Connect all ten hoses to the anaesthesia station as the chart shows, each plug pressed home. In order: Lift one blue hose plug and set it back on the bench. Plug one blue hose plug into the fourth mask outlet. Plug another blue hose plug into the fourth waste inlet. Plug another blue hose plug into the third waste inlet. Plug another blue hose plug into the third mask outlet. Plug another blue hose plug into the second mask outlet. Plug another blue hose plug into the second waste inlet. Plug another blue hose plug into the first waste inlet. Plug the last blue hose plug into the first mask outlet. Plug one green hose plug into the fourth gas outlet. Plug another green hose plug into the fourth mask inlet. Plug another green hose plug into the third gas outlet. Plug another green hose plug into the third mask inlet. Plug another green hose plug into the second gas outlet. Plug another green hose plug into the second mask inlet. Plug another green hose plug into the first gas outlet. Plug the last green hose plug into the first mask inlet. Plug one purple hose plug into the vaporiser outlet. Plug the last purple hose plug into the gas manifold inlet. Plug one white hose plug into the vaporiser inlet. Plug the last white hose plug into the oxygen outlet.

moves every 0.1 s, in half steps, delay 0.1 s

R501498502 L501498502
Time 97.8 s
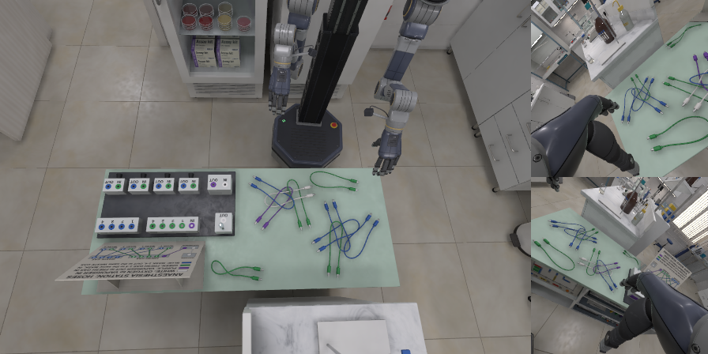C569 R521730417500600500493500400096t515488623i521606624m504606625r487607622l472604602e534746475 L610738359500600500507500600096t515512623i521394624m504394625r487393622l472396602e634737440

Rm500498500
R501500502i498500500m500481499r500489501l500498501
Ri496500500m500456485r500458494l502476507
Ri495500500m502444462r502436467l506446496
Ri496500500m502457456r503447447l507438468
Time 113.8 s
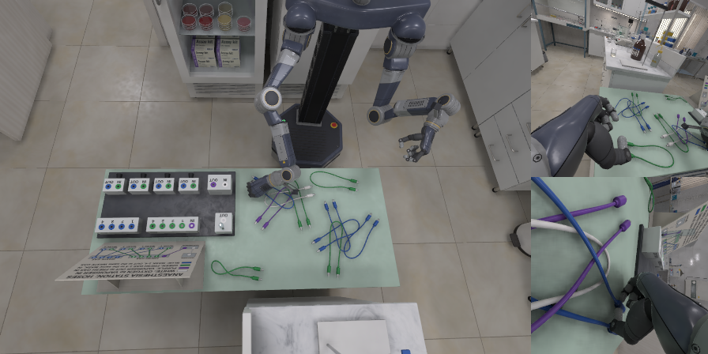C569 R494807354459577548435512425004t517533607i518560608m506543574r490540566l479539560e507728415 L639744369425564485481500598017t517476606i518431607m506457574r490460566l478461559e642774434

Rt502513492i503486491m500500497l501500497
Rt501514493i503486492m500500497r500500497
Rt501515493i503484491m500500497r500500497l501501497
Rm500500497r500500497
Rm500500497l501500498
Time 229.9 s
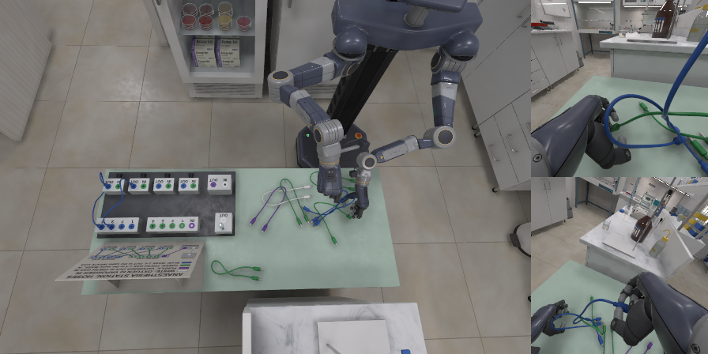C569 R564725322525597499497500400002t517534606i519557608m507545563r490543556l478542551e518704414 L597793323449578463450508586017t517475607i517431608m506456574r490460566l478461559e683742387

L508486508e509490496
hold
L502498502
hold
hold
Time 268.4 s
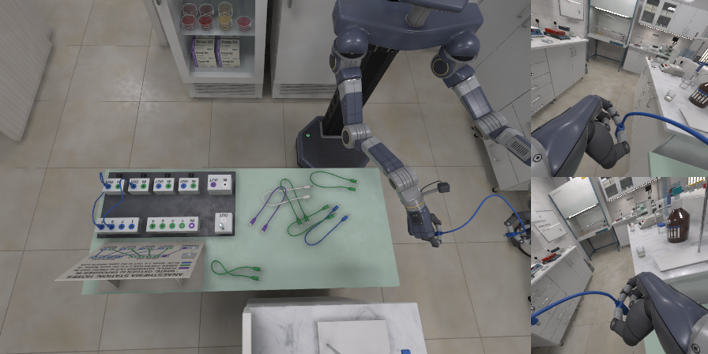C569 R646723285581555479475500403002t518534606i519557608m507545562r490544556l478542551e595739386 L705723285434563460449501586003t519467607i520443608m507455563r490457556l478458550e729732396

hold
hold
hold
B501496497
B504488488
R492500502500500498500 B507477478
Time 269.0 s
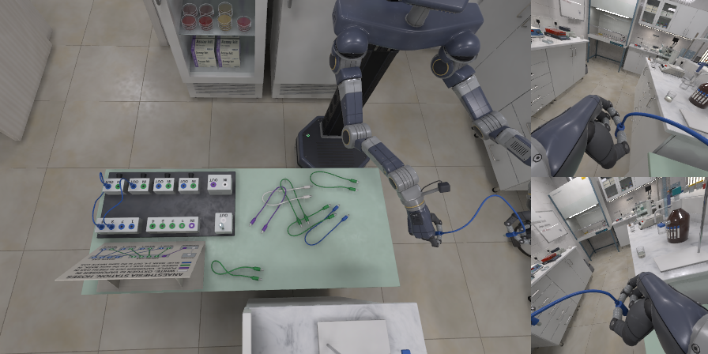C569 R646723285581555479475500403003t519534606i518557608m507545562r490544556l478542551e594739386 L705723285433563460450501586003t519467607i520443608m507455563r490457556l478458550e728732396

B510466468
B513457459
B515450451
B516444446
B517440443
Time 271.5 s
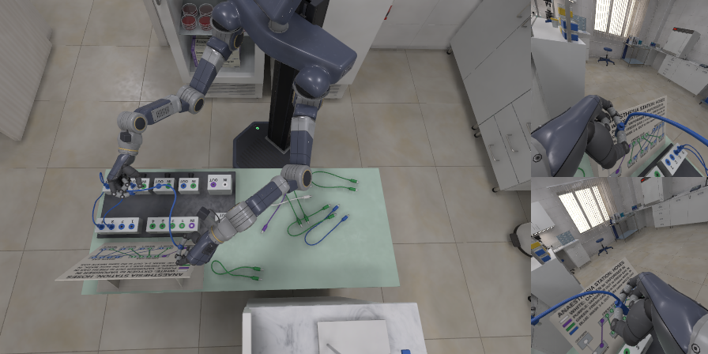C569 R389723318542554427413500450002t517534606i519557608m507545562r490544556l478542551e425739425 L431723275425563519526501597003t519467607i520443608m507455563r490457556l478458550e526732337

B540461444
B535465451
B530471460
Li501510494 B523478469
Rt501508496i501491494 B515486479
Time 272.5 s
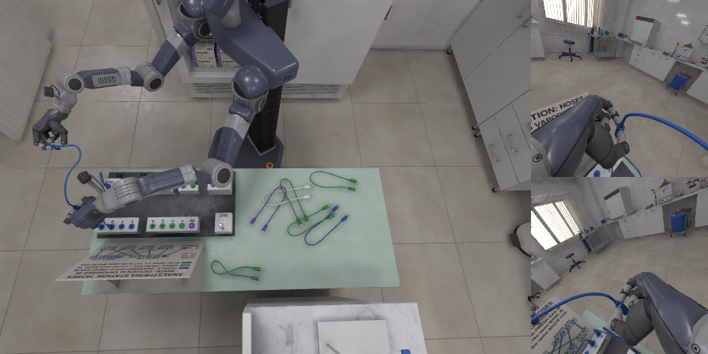C569 R325722354524554419404500472002t518534606i520557608m507545562r490544556l478542551e385740450 L355722303432563536548502588003t519467607i520443608m507455563r490457556l478458550e463732340

Ri501492495
hold
hold
hold
hold
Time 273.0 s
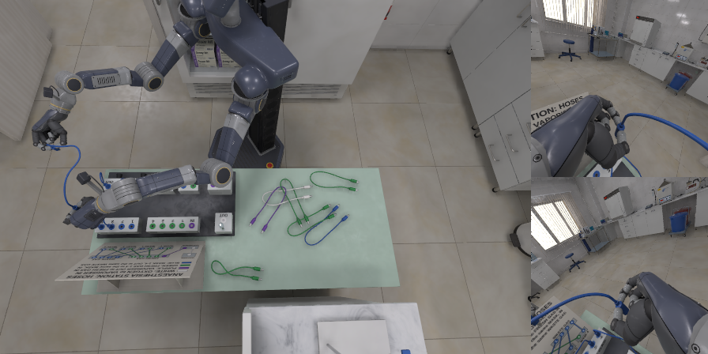C569 R325723354524554419404500472003t518534607i520557608m507545562r490544556l478542551e385739450 L355722303432563536548501588003t519467607i520443608m507455563r490457556l478458550e462732341

hold
R501516503 L503526503
R505534504 L505556504
R508550503 L508582503
R506560500 L508596503
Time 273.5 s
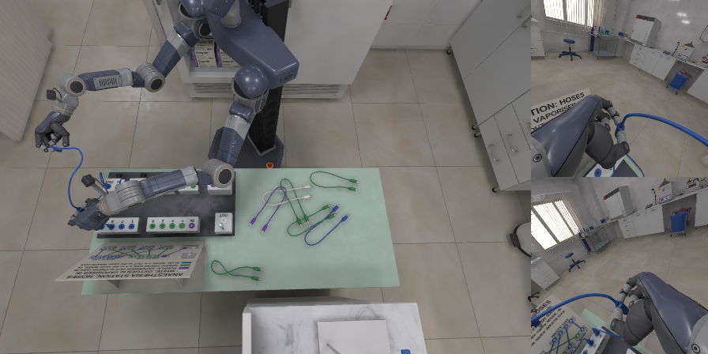C569 R325727354524554419404500472003t518534606i520557608m507545562r490544556l478542551e385742450 L355729303432563536548501588003t519467607i520443608m507455563r490457556l478458550e464736342

R506564502 L508604501e518554521
R506564502 L510604501e518550521
R508564503 L510604501e513546525
R508566503 L507604504e508542526
R506564502 L505604504
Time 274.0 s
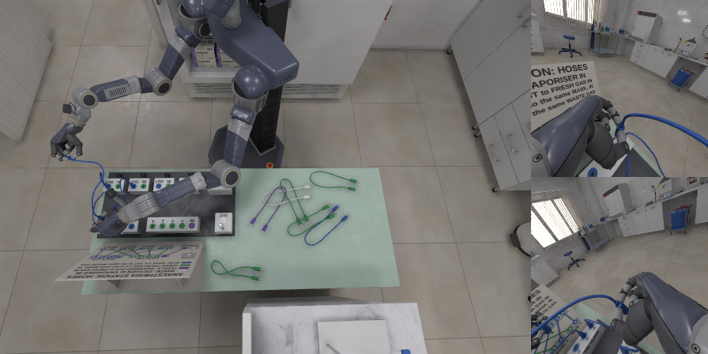C569 R327745353524554419404500472003t518534607i520557608m507545562r490544556l478542551e390751453 L357758303432563536548501588003t519467607i520443608m507455563r490457556l478458550e469751348

R506562502 L506602502
R506548502 L503580503
R505534504 L501552503t501491496i501512493
R503514503 L501524503t501489495i502513491
Lt501493497i501509494
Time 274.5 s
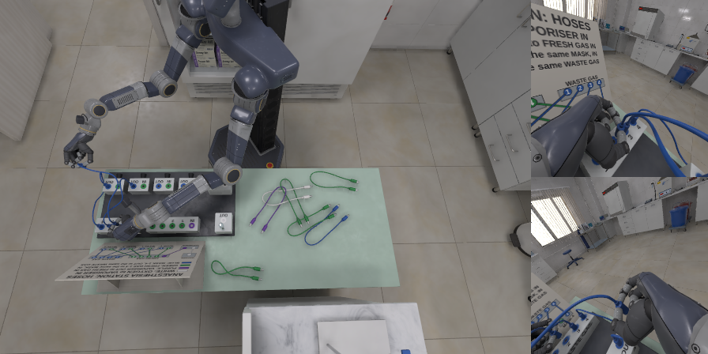C569 R328760353524554419404500472003t518534607i520557608m507545562r490544556l478542551e394757456 L358782303432563536548501588003t519467607i520443608m507455563r490457556l478458550e469759354

Rt502508497 Lt500493497
R501498503 L501496503
hold
hold
R501498504
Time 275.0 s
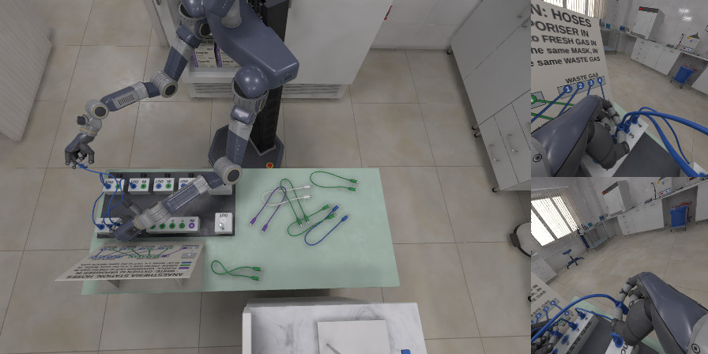C569 R328760353524554419404500472003t518533607i520557608m507545562r490544556l478542551e394758456 L358783303432563536548501588003t519467607i519443608m507455563r490457556l478458550e469759354

L501496504
hold
hold
hold
L504502501499500497500
L505508497496500492500
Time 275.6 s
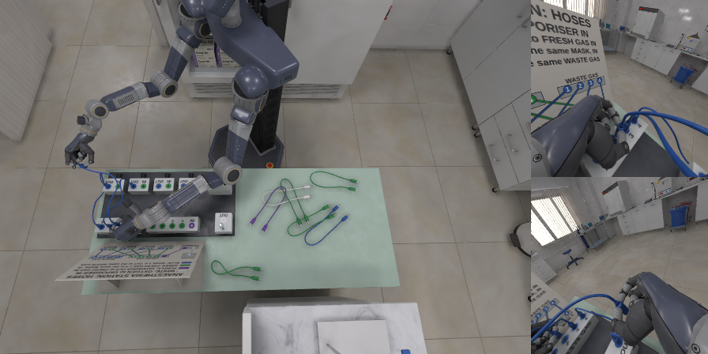C569 R328760353524554419404500472003t518533607i520557608m507545562r490544556l478542551e394758456 L358783303432564536548501588003t519467607i519443608m507455563r490457556l478458550e469759354

L504508499
L501506503
L501506503
L501506503
L501508503
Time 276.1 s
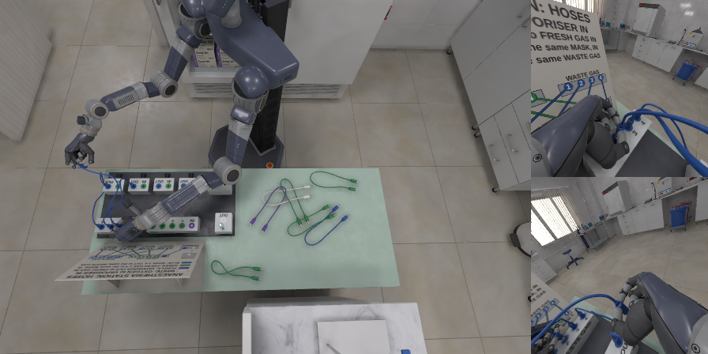C569 R328760353524554419404500472003t518533607i520557608m507545562r490544556l478542551e394758456 L359786302434566535548501588003t519467607i519443608m507455563r490457556l478458550e469759354

L501508503
L501504503
hold
hold
L501502504497500495500t500494498
L501502504495500490500
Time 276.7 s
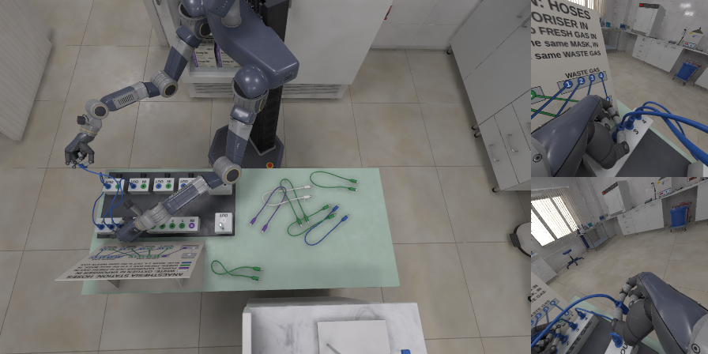C569 R328760353524554419404500472003t518533607i520557608m507545562r490544556l478542551e394758456 L359787302434566535548501588003t519467607i520443608m507455563r490457556l478458550e469759354

L501504504494500487500
L503508503493500489500
L503506503496500492500t501493497
hold
hold
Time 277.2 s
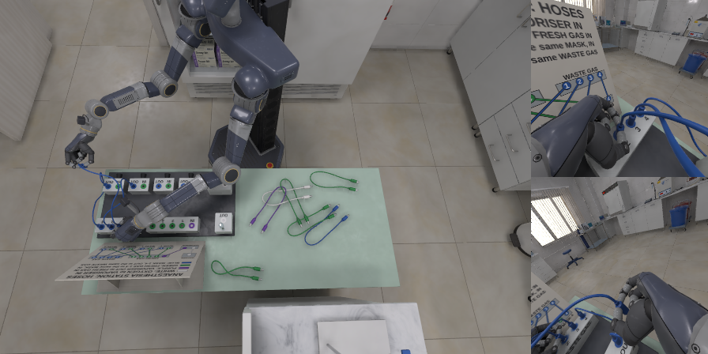C569 R328760353524554419404500472003t518533607i520557608m507545562r490544556l478542551e394758456 L359788302440573532548502588003t519467607i520443608m507455563r490457556l478458550e468758353

L501500504t500491496i501511494l500500501
Rt502508496i500492496 Lt501485493i502515490m500500501r500500501
L501508504t501483491i503517488
L503518505t502482490i504518487
L503524505r500500499
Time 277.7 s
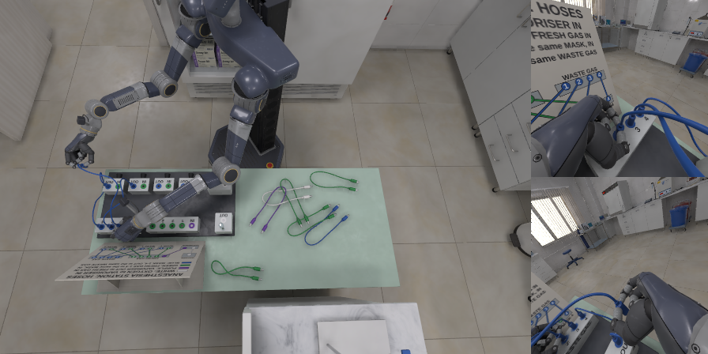C569 R328760353524554419404500472003t519533607i518557608m507545562r490544556l478542551e394758456 L359788302440573532548502588003t519467607i519443608m507455563r490457556l478458551e468758353

L503526505i504518488m500500499
L503526505
L503520505
R499498502 L503514505
L503506505e501496496
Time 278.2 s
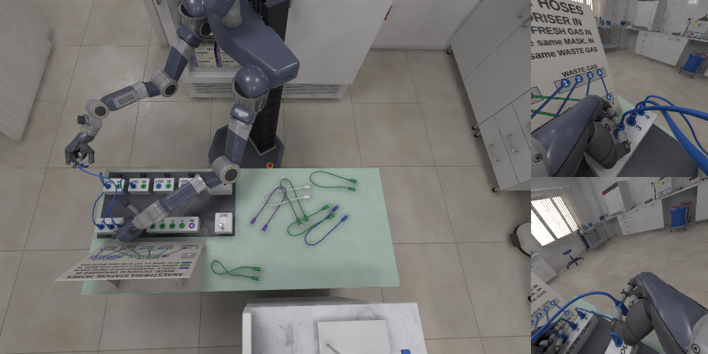C569 R328760354524554419404500472003t519533606i518557608m507545562r490544556l478542551e394757456 L359790302439573531548502588003t520467607i518443608m507455563r490457556l478458551e467758354

L502504507e504496495
hold
hold
hold
L503500505t499486493i503514491
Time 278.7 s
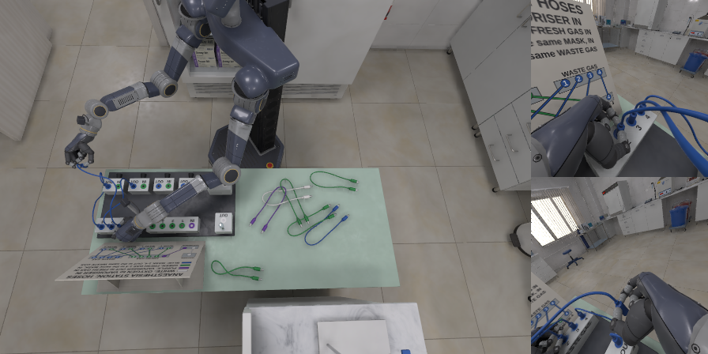C569 R328760353524554419404500472003t519533606i518557608m507545562r490544556l478542551e394758456 L359790302440573531548502588003t520467607i518443608m507455563r490457556l478458551e468758353

L503498505t500495498i501505498
Lt500501500i500499500
L503496505t500503500i499498500
L510486501t500504501i499497500
L516478495t500505501i499496500
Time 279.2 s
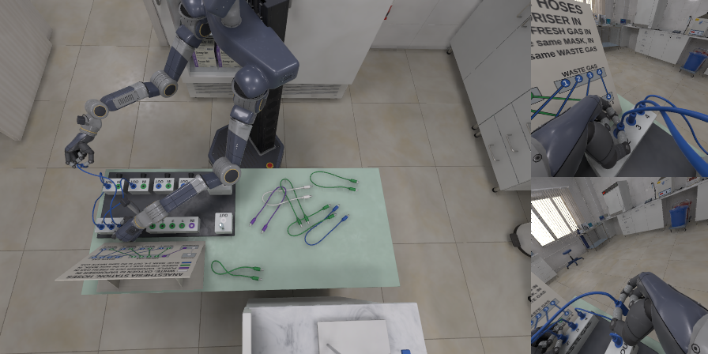C569 R328760354524554419404500472003t519533606i518557608m507545562r490544556l478542551e394758456 L359790303440573532548501588006t520469607i518441608m507455563r490457556l478458551e468758353

L514482496t499504499i499492499m500501505r500502504l501502502
Lt498502499m500502507r500501504l500501503
Li500496500m500501508r500502507l501502506
L499498502i500499500m500500506r500500504
L502494501t499500500m500500505r500500504l500500503
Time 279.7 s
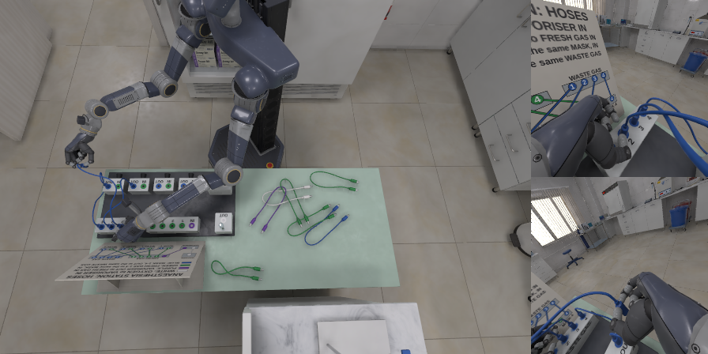C569 R328760354524554419404500472003t519533606i518557608m507545562r490544556l478542551e394758456 L361787301440573532548501588014t518473607i517433608m507457570r490459561l478460556e470758352

L514480496r500500502l500500502
L527462490r500500502l500500502
L527440490
R506498502 L523424495499502502500r500501501
R525502500 L530422510501504503500r500501501
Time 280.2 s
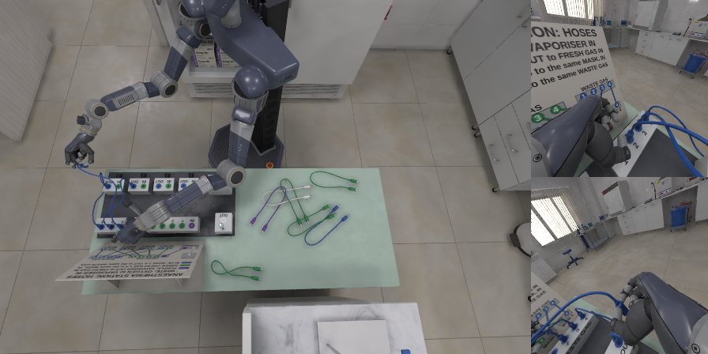C569 R328760353524554419404500472003t519533606i518557608m507545562r490544556l478542551e394758456 L366777299440573532548501588013t517473606i517433608m507457574r490459565l478461559e473757351

R550506496500498500500 L542430525503506503500
R574510493500496500500 L556446534503508503500r500500501e543510497
R588512489 L565456540501510503500e549514504
R595514487499496497500 L570464544503512503500
R594512489 L570466544503512503500
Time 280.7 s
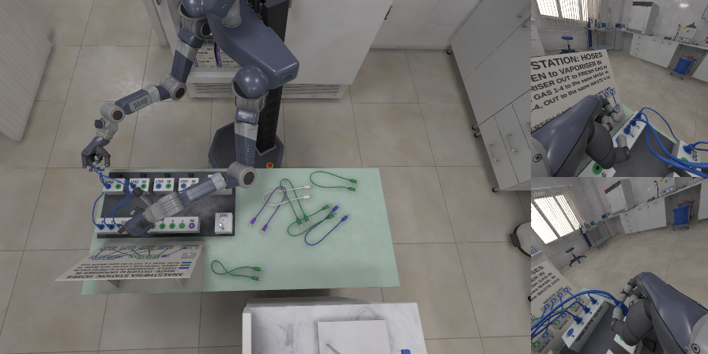C569 R346763351525554420405500470003t519533606i518557608m507545562r490544556l478542551e401765458 L380761306440571537553502584013t517473606i517433608m507457574r490460566l478461559e483759350

R592514491499496497500 L568468544503510503500
R592514489t500508496 L568468544503510503500
R592512489500496500500 L570468544505510504500
R594512489500494500500 L570468544505510504500e537512515
R592516489499496497500 L570468544504512501500e538508513
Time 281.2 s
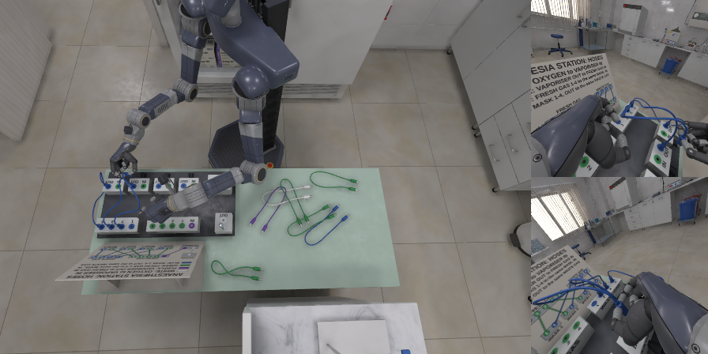C569 R371767347529553420406501467003t518534606i518557608m507545562r490544556l478542551e413772460 L400752318441568544560501580013t517473606i517433608m507457574r490460566l478461559e494765355

R590524488499496497500 L570468544504512501500e532508513
R575542491 L570468542503512503500e528508516
R556556496 L566470541503510503500e527506515
R532556498498498499500 L552474534504508501500
R510544501 L536482525504506501500
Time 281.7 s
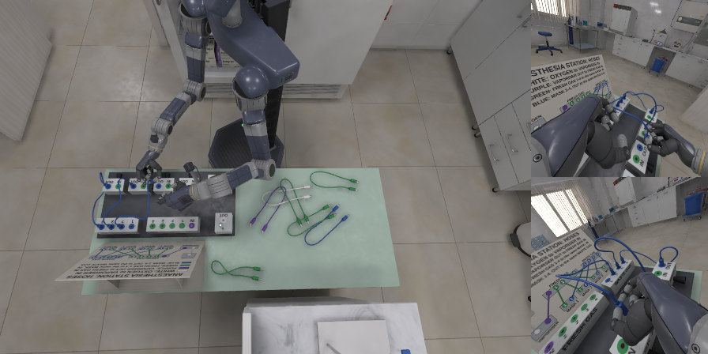C569 R392778344531553421407502464003t518534606i518557608m507545562r490544556l478542551e422777464 L419744328443565550567501574013t517473606i517433608m507457574r490460566l478461559e504768360

R499524502 L516490514
hold
L501498503500502500500
hold
hold
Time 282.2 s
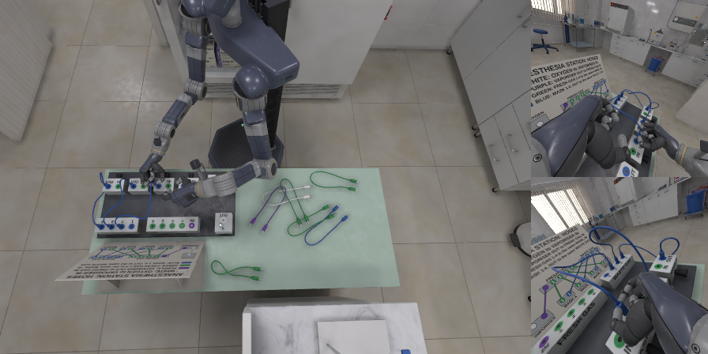C569 R392782344532552421407502464003t518534606i518557608m507545562r490544556l478542551e423778466 L422743331444564553569500573013t517473606i517433608m507457574r490460566l478461559e505768361

R500506500499500504500
R501514498497498508500
R502514501
R499510502
R499508502
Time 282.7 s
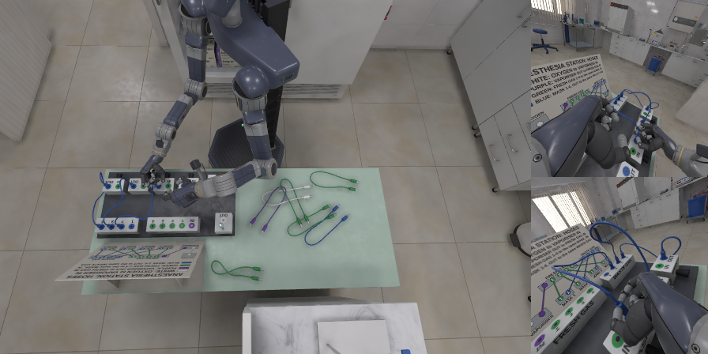C569 R392785343531552421407499463003t518534606i518557608m507545562r490544556l478542551e424778467 L422743331444564553569500573013t517473606i517433608m507457574r490460566l478461559e505768360

R501508503
R501506503
hold
hold
R501502504504500501500
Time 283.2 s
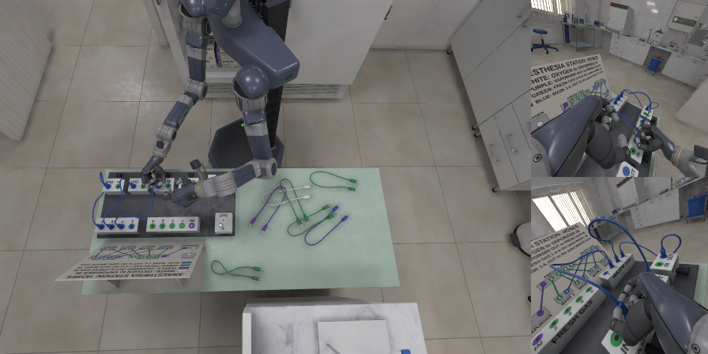C569 R392786343531552421407499463003t518534606i518557608m507545562r490544556l478542551e424778467 L422742331444564553569500573013t517473606i517433608m507457574r490460566l478461559e505768360

R499502508515500505500
R499502510526500511500
R498506512532502513500
R497508514530502512500t500509496i502490495
R501506511518500508500
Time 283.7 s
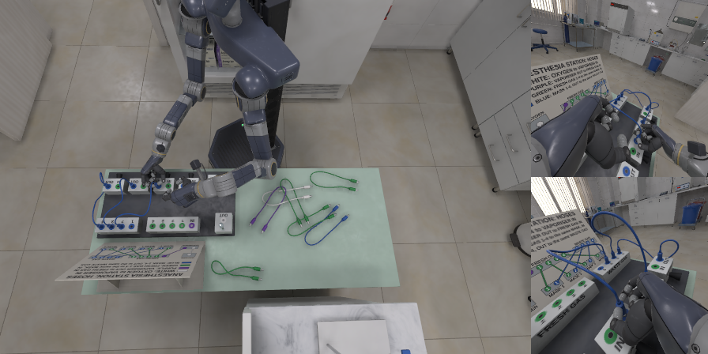C569 R391787345526569432407499464003t519534606i518557608m507545562r490544556l478542551e423777463 L422743330444564553569500573013t517473606i517433608m507457574r490460566l478461559e505768360

hold
R500502506t500508496
Ri502490495
hold
Rt499507497i501491495
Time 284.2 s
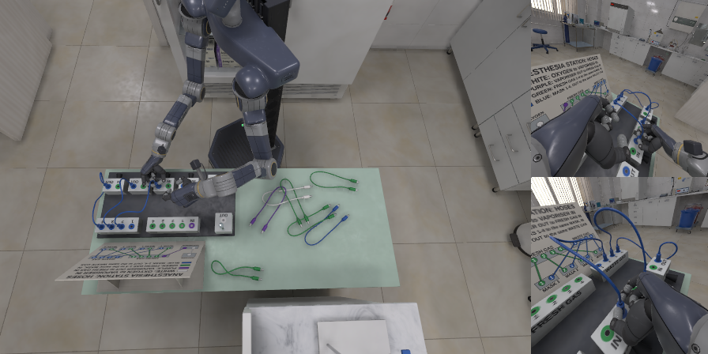C569 R391788346524573436407498463003t519534606i519557609m507545562r490544556l478542551e422776462 L422743331444564553569500573013t517473606i517433608m507457574r490460566l478461559e505768360

Rt499511495i501488493m500500501r500499501
R503500503t501517491i503483488l501499501
R503504503t501518490i504482487
R503512503r499500499l501500500
R503520505
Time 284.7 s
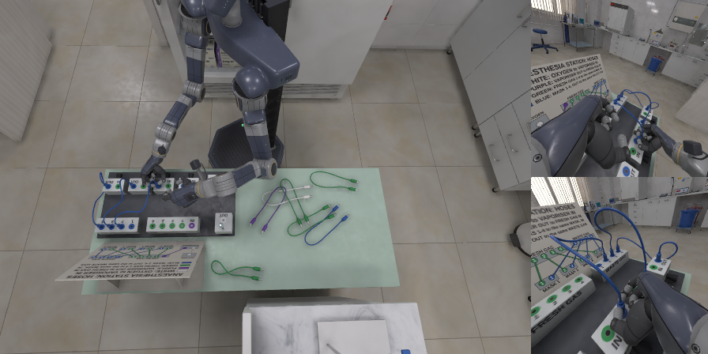C569 R391788345524572435407498463002t518534606i519557609m507545563r490543557l478541552e422776462 L422743331444564553569500573013t517473606i517433608m507457574r490460566l478461559e505768360

R503524505
R502526507504500499500
R500526506
R500518506
R501508509t501516492i503482489
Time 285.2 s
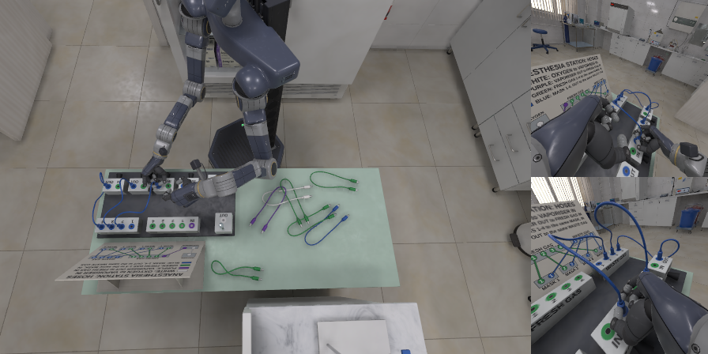C569 R392790345524572435407498463002t519535605i519557608m507545563r490543556l478542551e423776462 L422743331444564553569500573013t517473606i517433608m507457574r490460566l478461559e505768360

R501504509
R502504507
R502504507
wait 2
R500502506t501510495i502488493
R500500506t500502499i500498499
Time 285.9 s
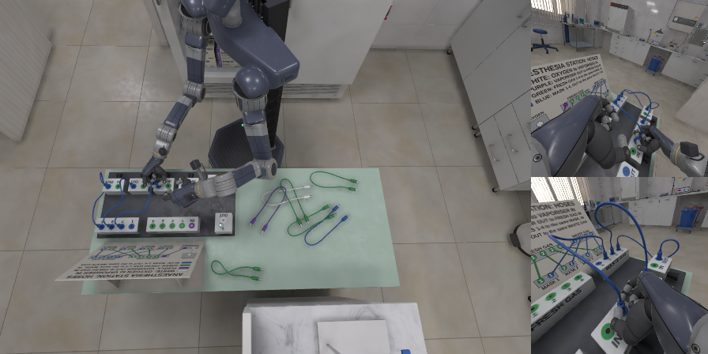C569 R392790345524573436407499463002t518535606i519557608m507545563r490543556l478542551e423776462 L422743331444564553569500573013t517473606i517433608m507457574r490460566l478461559e505768360

Rt500499500i500501500
R500498506t499497501i499502500
R497488514t500496501i500503500
R494478519t499494499i499507499m500499502r500499501l500499501
R497482516t499494500i498509498m500499505r501497503
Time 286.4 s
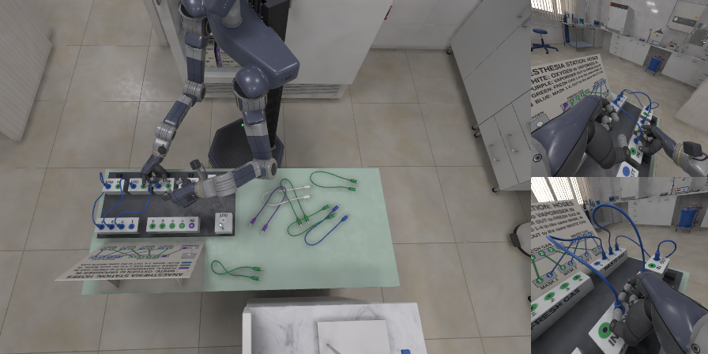C569 R391788347524573437407499463007t518531607i519561609m507545563r490543556l478542551e423776462 L422743331444564553569500573013t517473606i517433608m507457574r490460566l478461559e505768360

Rt499497500i498506499m500498507r500498506l501498505
R499498502i499502500m500499507r500499504l501499504
Rm500500506r500500503
Ri500499500r500500502l501498503
Rr500500502
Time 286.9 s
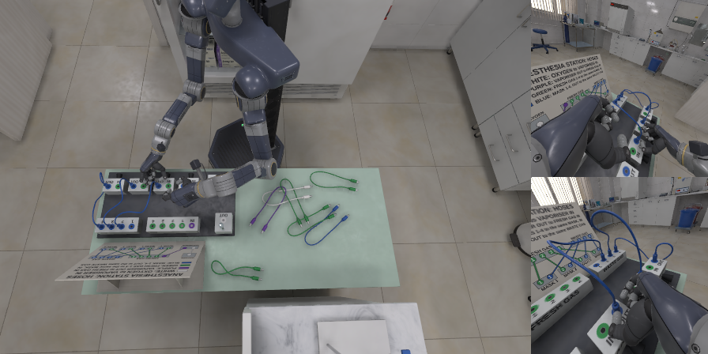C569 R391787348524573437407499463014t517527607i517568608m507543572r490540561l479540555e422776463 L422743331444564553569500573013t517473606i517433608m507457574r490460566l478461559e505768360

R498490512t500498500i500502500m500500501r500500502l500499503 L494494511497498497500t500498500i500501500
R491472527i500502500r500500502 L485488520491496491500t500496499i500504499m500500498r500500498l501500499
R480460546r500500502 L472482533484494484500t500498500i500501500m499500500r499500500l501500500
R470456566498502499500r500500502l500501501 L465478543480492478500t500497499i500503499m500500499r500500499l500500499
R464460577496502499500 L458480549479492474500t500501501i500499501m500500502r500500501l500500501
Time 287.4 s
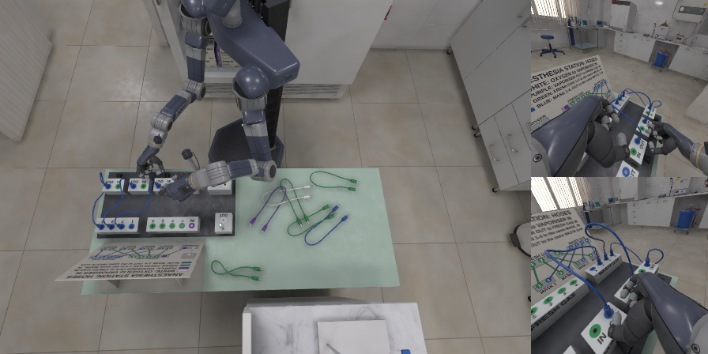C569 R388781356524573436407499464016t517525607i517569608m507544574r490540565l479538559e422777466 L418740335449573545566500575010t517471606i518435607m506457573r490460565l479461559e504765357

R463462580 L456486551477492473500t500501500e468444443
R460464582498502499500 L456492551477490473500
R460466582497502497500 L456494551480490472500
R460466582 L456494551480492472500
R460466582498502499500 L456496551480492472500e428412457
